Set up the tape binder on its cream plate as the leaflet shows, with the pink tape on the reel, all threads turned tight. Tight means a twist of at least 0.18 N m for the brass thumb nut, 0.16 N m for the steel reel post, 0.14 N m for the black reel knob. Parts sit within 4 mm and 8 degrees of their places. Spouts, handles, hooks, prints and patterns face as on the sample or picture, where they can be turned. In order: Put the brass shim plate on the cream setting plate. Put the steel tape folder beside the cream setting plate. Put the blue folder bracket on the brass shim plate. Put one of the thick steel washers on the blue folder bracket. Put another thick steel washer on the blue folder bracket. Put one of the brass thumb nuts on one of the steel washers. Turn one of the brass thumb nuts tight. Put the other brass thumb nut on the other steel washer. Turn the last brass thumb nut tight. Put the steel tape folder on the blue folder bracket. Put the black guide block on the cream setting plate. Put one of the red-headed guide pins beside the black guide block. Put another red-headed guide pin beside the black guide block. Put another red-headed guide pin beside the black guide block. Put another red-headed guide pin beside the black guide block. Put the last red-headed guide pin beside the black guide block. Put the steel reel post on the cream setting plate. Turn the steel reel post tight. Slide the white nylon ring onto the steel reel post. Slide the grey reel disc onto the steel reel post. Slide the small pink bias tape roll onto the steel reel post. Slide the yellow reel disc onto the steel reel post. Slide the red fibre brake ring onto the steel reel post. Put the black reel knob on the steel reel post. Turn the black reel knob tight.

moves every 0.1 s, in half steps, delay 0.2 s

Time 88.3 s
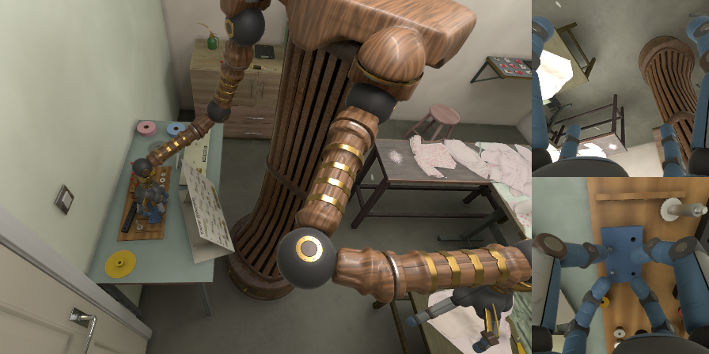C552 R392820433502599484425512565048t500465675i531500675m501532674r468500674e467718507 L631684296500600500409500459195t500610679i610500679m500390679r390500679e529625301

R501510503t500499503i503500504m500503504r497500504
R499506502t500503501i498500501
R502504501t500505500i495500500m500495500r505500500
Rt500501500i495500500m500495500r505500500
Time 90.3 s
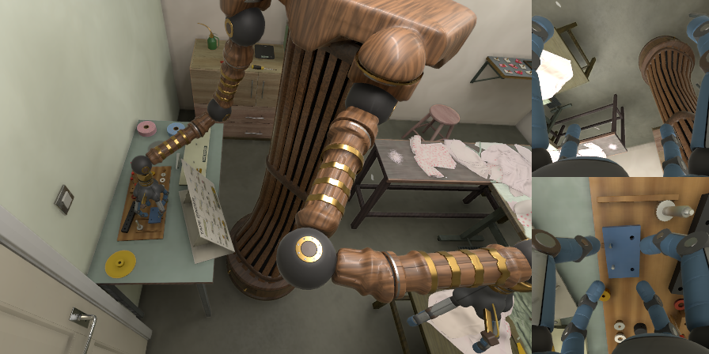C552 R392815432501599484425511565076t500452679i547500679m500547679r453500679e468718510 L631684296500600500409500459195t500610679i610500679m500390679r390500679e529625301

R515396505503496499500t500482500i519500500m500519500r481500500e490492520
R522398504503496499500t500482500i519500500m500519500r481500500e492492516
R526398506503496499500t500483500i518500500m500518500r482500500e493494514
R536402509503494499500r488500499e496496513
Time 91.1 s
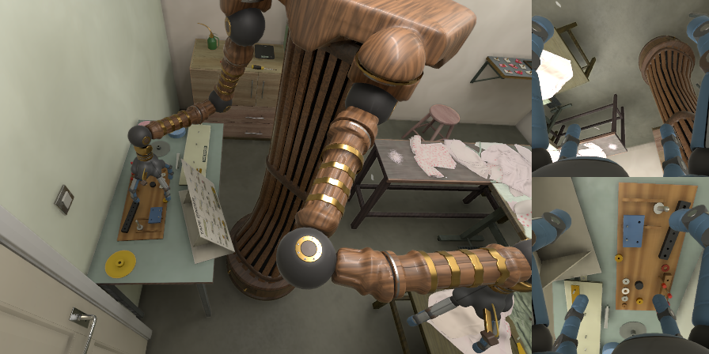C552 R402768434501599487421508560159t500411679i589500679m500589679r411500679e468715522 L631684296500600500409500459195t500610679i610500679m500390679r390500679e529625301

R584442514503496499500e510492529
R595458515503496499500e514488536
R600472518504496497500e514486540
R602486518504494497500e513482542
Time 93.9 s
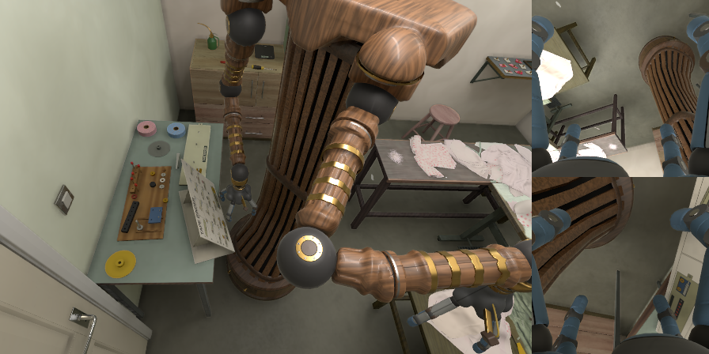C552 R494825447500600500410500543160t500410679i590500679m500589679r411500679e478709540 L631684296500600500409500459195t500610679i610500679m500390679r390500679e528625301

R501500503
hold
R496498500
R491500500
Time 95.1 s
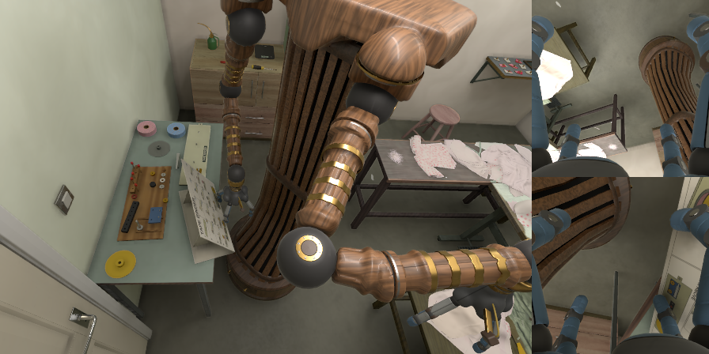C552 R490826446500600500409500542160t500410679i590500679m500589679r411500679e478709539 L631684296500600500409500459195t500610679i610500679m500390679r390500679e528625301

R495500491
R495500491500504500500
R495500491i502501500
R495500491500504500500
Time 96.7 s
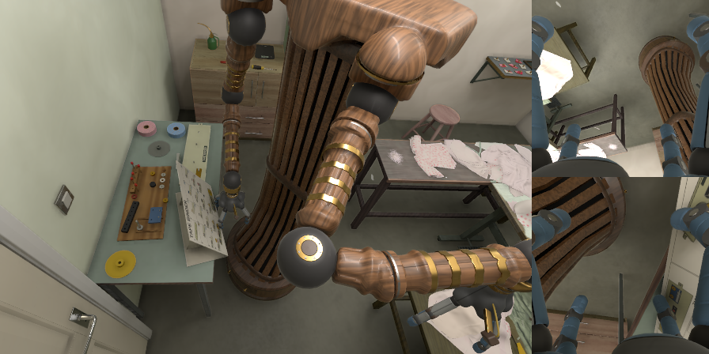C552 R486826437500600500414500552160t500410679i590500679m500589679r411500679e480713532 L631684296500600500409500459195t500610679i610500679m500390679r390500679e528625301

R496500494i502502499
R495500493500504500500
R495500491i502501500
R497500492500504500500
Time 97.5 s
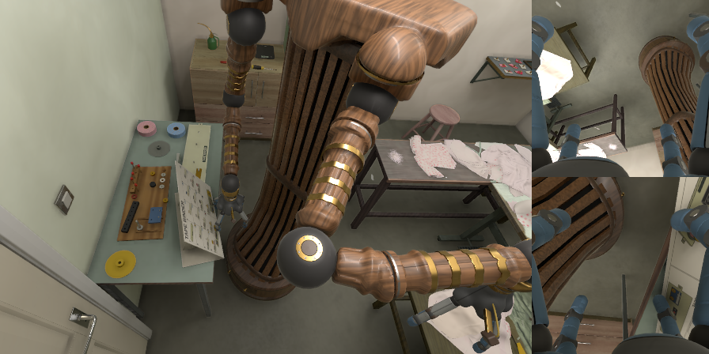C552 R484826432500600500417500556160t500410679i590501679m500589679r411500679e482715528 L631684296500600500409500459195t500610679i610500679m500390679r390500679e528625301

R497500492500504500500i502500500
R495500491500504500500
R495500491
R495500491500504500500i503500499e496504489
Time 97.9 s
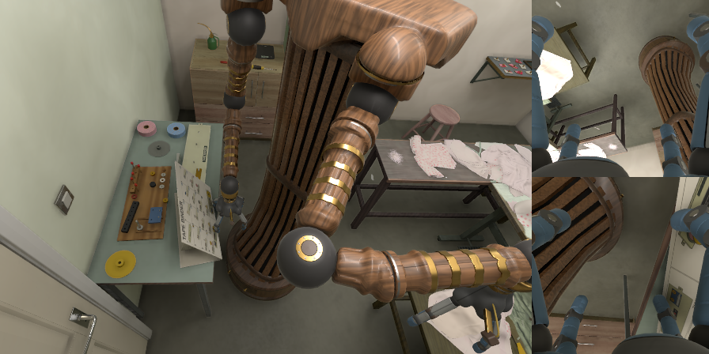C552 R484826430500600500419500559160t500410679i590501679m500589679r411500679e483716526 L631684296500600500409500459195t500610679i610500679m500390679r390500679e528625301

R495500493
R495500493500504500500
R495500493
R495500491500504500500i503500500
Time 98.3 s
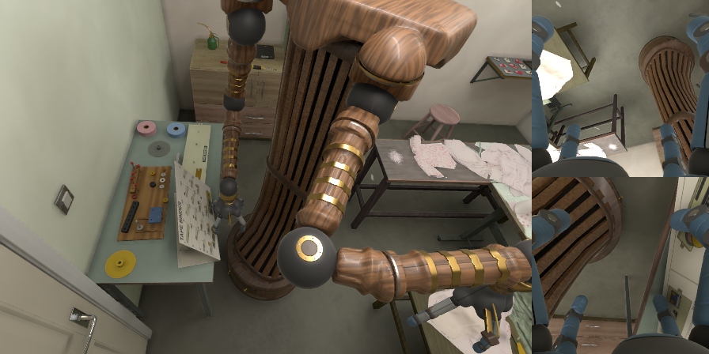C552 R483826427500600500420500561160t500410679i589500679m500589679r411500679e483716524 L631684296500600500409500459195t500610679i610500679m500390679r390500679e528625301

R497498492
R497498492500504500500
R495500491
R495500491498504499500
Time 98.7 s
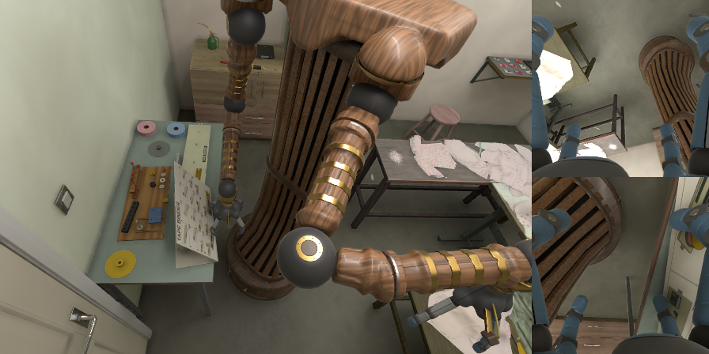C552 R482826425500600500422500563160t500410679i590500679m500589679r411500679e484717522 L631684296500600500409500459195t500610679i610500679m500390679r390500679e528625301

R495500491498504499500
R495500493500504500500
R495500493500504500500
R495500491500504500500
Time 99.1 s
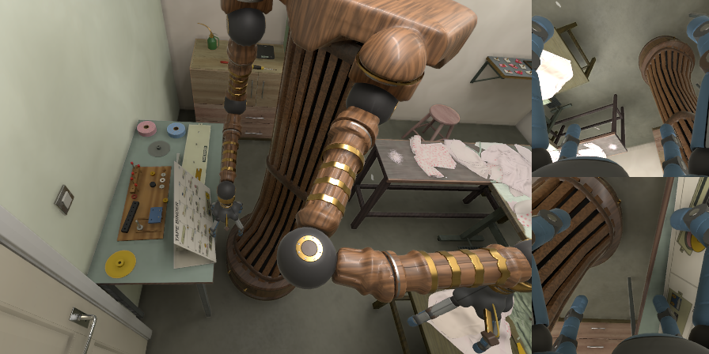C552 R481826423500600500424500565160t500410679i590500679m500589679r411500679e485718521 L631684296500600500409500459195t500610679i610500679m500390679r390500679e528625301

R495500491500504500500
R495500493
R495500493500504500500i503501500
R496498494
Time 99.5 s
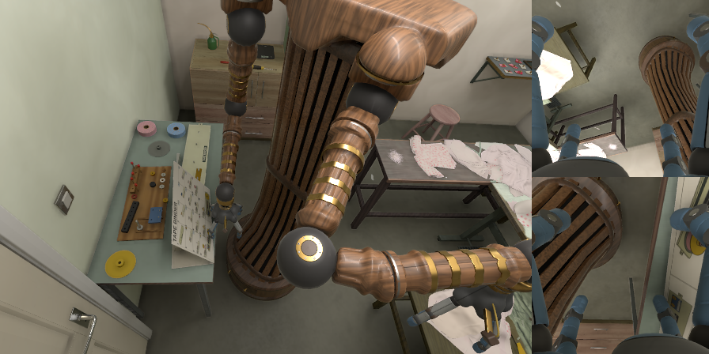C552 R480826420500600500426500567160t500410679i590500679m500589679r411500679e485719518 L631684296500600500409500459195t500610679i610500679m500390679r390500679e528625301

hold
hold
Ri501501499
hold
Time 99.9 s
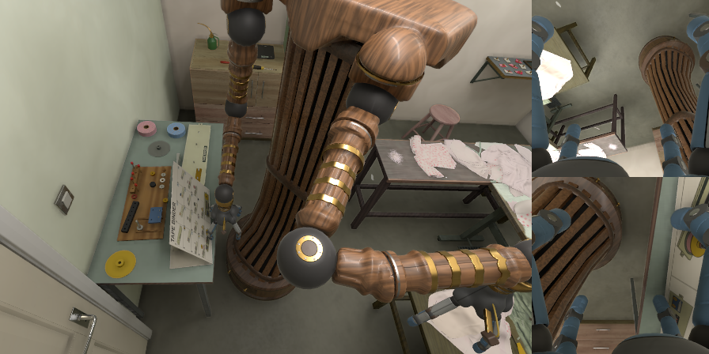C552 R479826419500600500427500568160t500410679i591500679m500589679r411500679e486719517 L631684296500600500409500459195t500610679i610500679m500390679r390500679e528625301

Ri499500500
R501496503r501500501
R505486503t500504500i493499501m500495500r507500501
R509472504t500503499i496500500m500498499r504500500
R511458505499500497500t500508500i491500500m500493500r508500500e492496512
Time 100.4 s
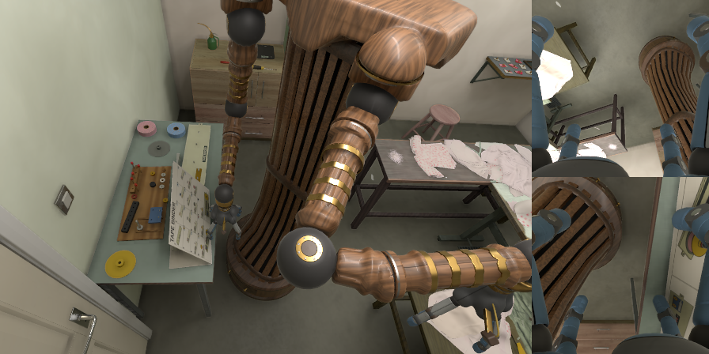C552 R479825419500600500427500568160t500410679i591500679m500589679r411500679e486719517 L631684296500600500409500459195t500610679i610500679m500390679r390500679e528625301

R513446506501498494500t500510500i489500500m500490500r511500500
R514434509502498492500i488500500m500488500r511500500
R511426510501498494500t500506500i488500500m500488500r511500500
R507424512501498494500t500505500i488500500m500488500r511500500e496494518
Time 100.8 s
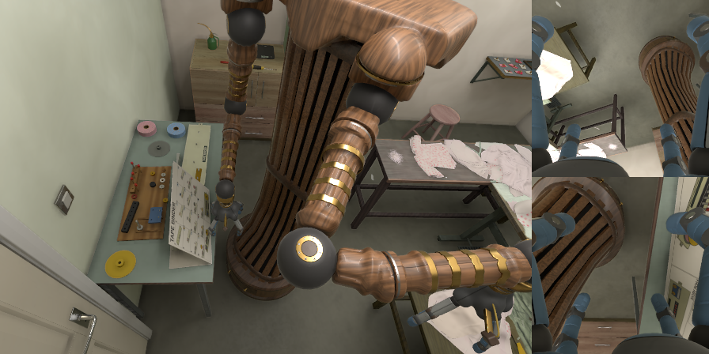C552 R482817419502600500427502568145t500418679i582500679m500583679r419500679e485718520 L631684296500600500409500459195t500610679i610500679m500390679r390500679e528625301

R499424515502498492500t500505500i488500500m500488500r512500500e494494517
R491424518500498491500t500506500i488500500m500488500r512500500e497494516
R483426521502498492500t500509500i488500500m500488500r512500500e499494515
R475428524502498492500t500512500i488500500m500488500r512500500e499496511
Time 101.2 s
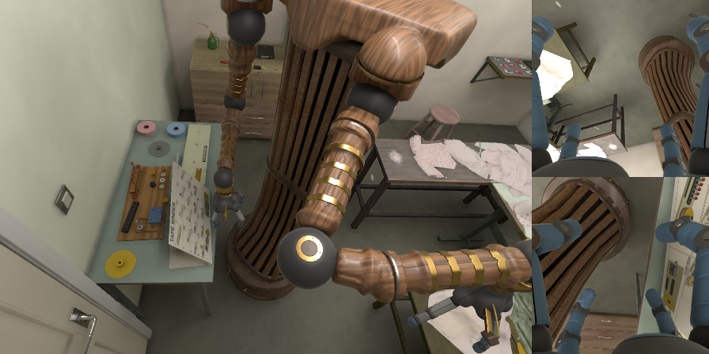C552 R483800421507600500426506567123t500426679i568500679m500568679r433500679e484716525 L631684296500600500409500459195t500610679i610500679m500390679r390500679e528625301

R468430525502498492500t500512500i488500500m500488500r513500500e500496509
R460434527502498492500t500512500i488500500m500487500r513500500e499498506
R455436529502498492500t500512500i488500500m500487500r512500500e501500503
R448440530502498492500t500512500i495500500m500494500r506500500e501502498
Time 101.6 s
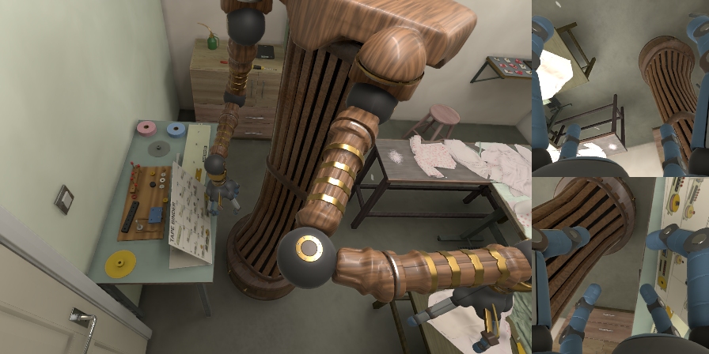C552 R478784426513599500425510566096t500438679i554500679m500554679r447500679e484714529 L631684296500600500409500459195t500610679i610500679m500390679r390500679e528625301

R443446530502498492500t500512500i495500500m500494500r505500500e500502491
R438452532502498492500t500502499i496500499m500496499r505500499e500504487
R436456531502498492500t500501500i499500500m500499500r502500500e500508482
R433460532503498493500t500504500i498500500m500499500e496510476
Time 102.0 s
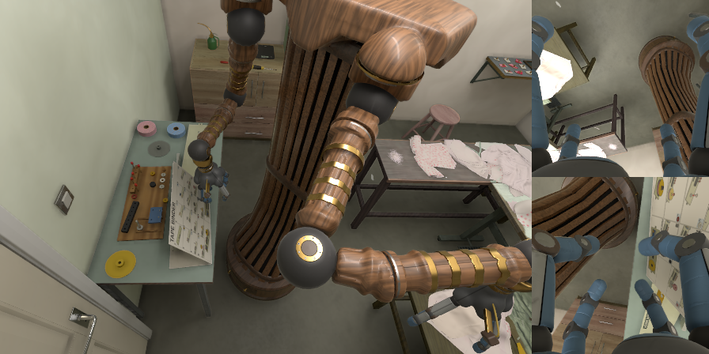C552 R467770432519598501425514564071t500453679i544500679m500544679r457500679e484714531 L631684296500600500409500459195t500610679i610500679m500390679r390500679e528625301

R435466533503500495500t500506499i495500498m500495498r505500498e479504483
R442472528501500494500t500501500i499500500m500499500r499500500e450492502
R448476524501498494500t500499500r499500500e431484513
R446478525502498496500t500503499i496500499m500496499r503500499e427478518
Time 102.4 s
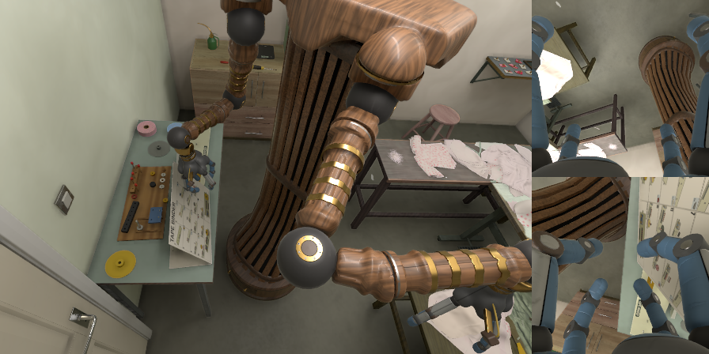C552 R453761438525597502425518564064t500458679i541500679m500541679r460500679e482715528 L631684296500600500409500459195t500610679i610500679m500390679r390500679e528625301

R439478530503498495500t500500501i501500500m500501500r499500500e426474520
R433476532501498494500t500504499i495500498m500495498r506500498e423470521
R432476531499498493500t500500501i502500501m500503501r497500501e421462526
R431478533499498493500i502500501e416452531
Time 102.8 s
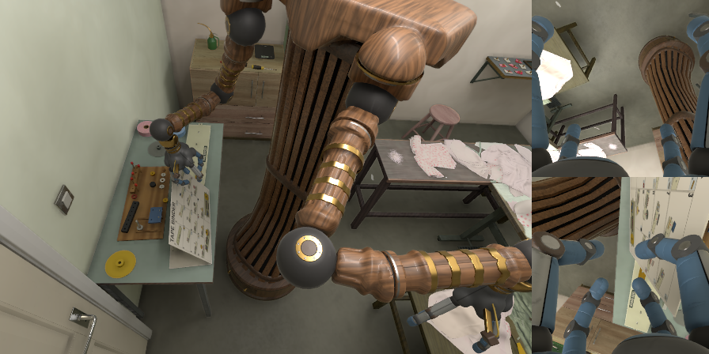C552 R443756443528596503425520563060t500459678i539500678m500538678r462500678e467710532 L631684296500600500409500459195t500610679i610500679m500390679r390500679e528625301

R431478533501498494500e413442533
R431482533501500494500e413434533
R430492535501500494500e415428534
R437504534499498493500e426432529
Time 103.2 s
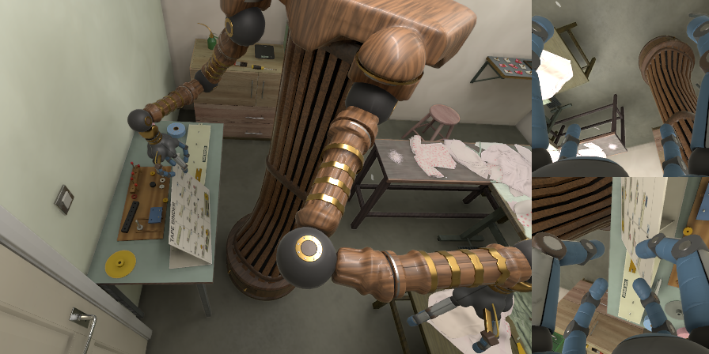C552 R425751450535594504425525562061t500459679i540500678m500540679r460500679e448700539 L631684296500600500409500459195t500610679i610500679m500390679r390500679e529625301

R451518532499498493500e443442521
R470528525501498494500e463462511
R490532515501498494500e484488497
R504524506500500496500e497504492
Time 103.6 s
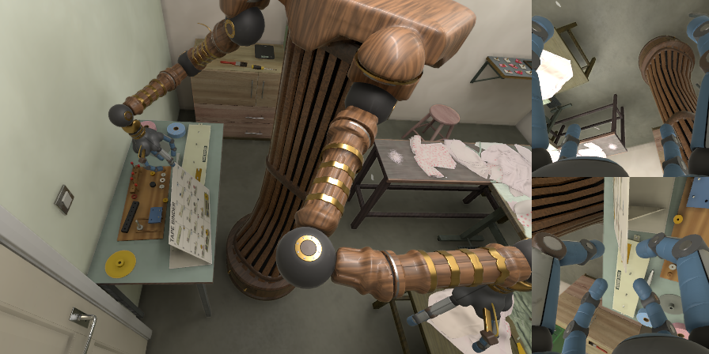C552 R411752457540591506426529561062t500459679i540500679m500540679r460500679e432685546 L631684296500600500409500459195t500610679i610500679m500390679r390500679e529625301

R506512501
hold
hold
hold
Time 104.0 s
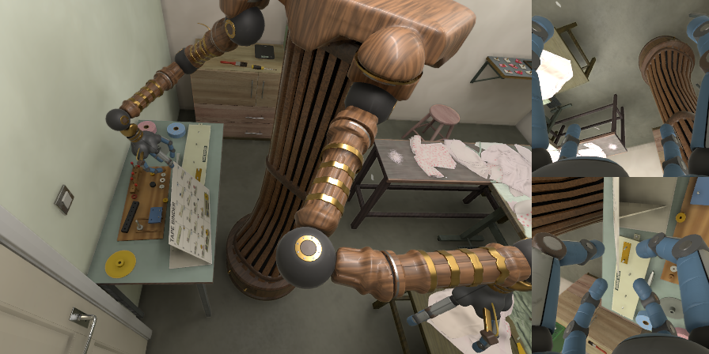C552 R410757459544590506427531561062t500459679i540500679m500540679r460500679e431684546 L631684296500600500409500459195t500610679i610500679m500390679r390500679e529625301

R513512504t500505500i496500500m500495500r505500500
R524526505t500511500i490500500m500490500r511500500
R527532504t500512500i489500500m500488500r512500500 L504500502
R522536504t500502499i497500499m500497499r503500499
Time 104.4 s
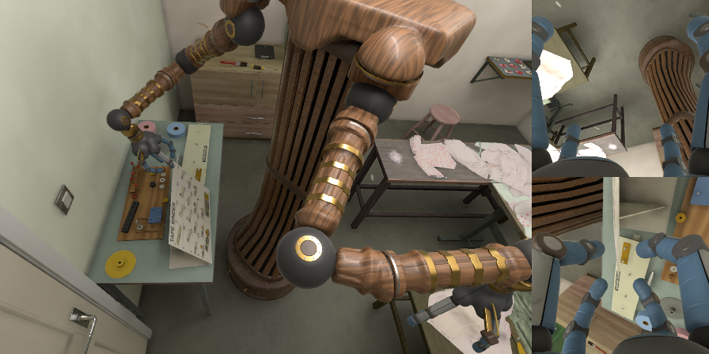C552 R411758459543590506427531561060t500460679i540500679m500540679r460500679e432684546 L631684296500600500409500459195t500610679i610500679m500390679r390500679e529625301

R521536503t500505498i492500497m500492497r508500497
R518532504t500505500i496500500m500496500r504500500
R513524504t500503501i498500501m500497501r503500501
R507516503t500503501i499500502m500498502r502500502
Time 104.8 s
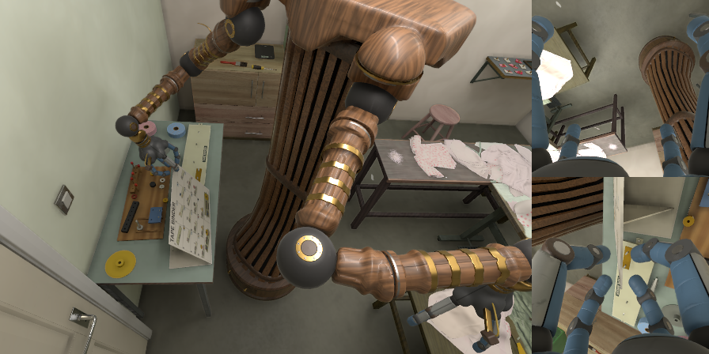C552 R416766460543590506427531561042t500469678i531500678m500530678r470500678e436687546 L631684296500600500409500459195t500610679i610500679m500390679r390500679e529625301

R505508503t500505500i497500500m500496500r504500500
Ri495500500m500495500r505500500
Rt500505500i495500500m500494500r506500500
Rt500505500i496500500m500495500r505500500
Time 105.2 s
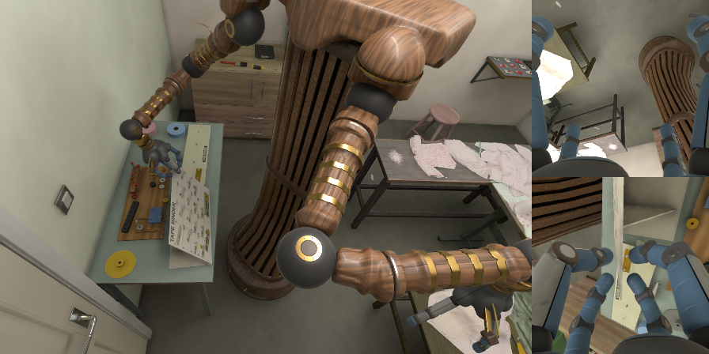C552 R418770460543590506427531561032t500475679i528500679m500526679r474500679e438689546 L631684296500600500409500459195t500610679i610500679m500390679r390500679e529625301

R502498501t500505500i495500500m500495500r506500500
Rt500505500i495500500m500494500r506500500
Rt500505500i495500500m500495500r506500500
Rt500505500i495500500m500494500r506500500
